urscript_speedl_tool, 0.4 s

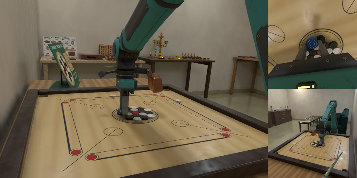R -26 256 736, 0 100 -1, -23 1 97, 40. Base. Camera 289, 1 23 97, 100 -5 0

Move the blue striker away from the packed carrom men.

speedl(in_tool([-0.181, 0.159, -0.011, -0.02, 0.01, -0.58]), a=5)
rq_move(167)
set_base([0.000, 0.000, 0.000])
